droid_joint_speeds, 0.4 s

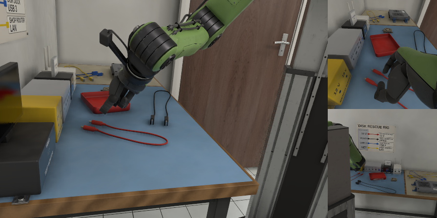R joints -3 38 89 -109 163, 320 -535 63, 23 -44 -87, -93 -37 -6, 12, tips 17 27 107, 18 66 108, 6 43 74, -10 40 66. Torso joints 779. Base. Camera 779 -215 268, -89 -33 -33, -37 92 10

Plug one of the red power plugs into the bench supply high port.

[0.14, -0.03, -0.22, -0.13, 0.07, 0.87, 0.000, 0.000, 0.000, 0.000, 0.000, 0.000, 0.000, 0.000, 0.000, 0.000, 0.000, 0.000, 0.000, 0.000, 0.000, 0.000]
